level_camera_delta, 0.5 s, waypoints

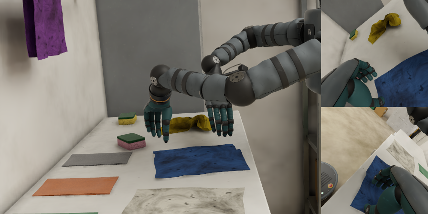R 177 340 1289, 3 100 -1, 3 -1 -100, 50, tips 15 14 124, 21 79 126, 4 79 125, -13 80 122, -28 81 109. L -15 337 1262, -3 100 0, 15 0 -99, 49, tips 15 -15 124, 21 -80 125, 4 -79 125, -13 -80 122, -27 -82 109. Camera 401, -2 19 98, 100 8 0

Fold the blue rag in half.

R466488502500563500496t500502500i500498500m500498499r500498500l500498500 L552492410502440497497t500498500i500502500m500502499r500502500l500502500
